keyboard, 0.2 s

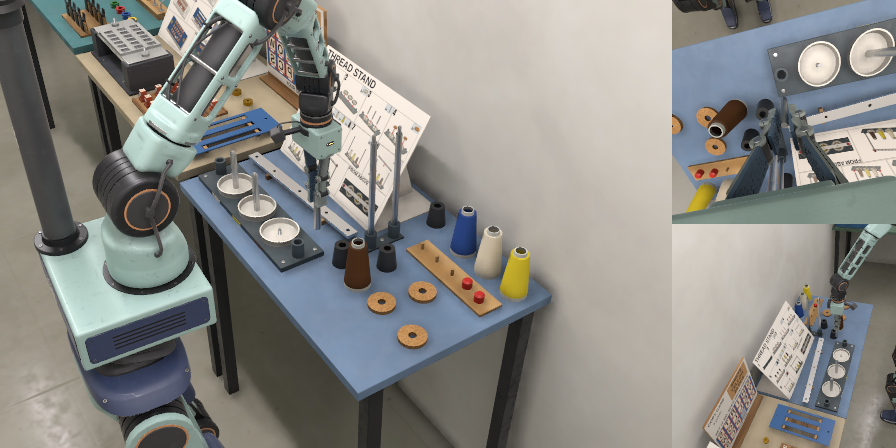R -40 992 1369, -1 100 0, -58 0 81, 13. Base. Camera 1151, 0 62 79, 100 0 0

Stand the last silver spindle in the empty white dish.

> a33 f8 w19 q19 x13
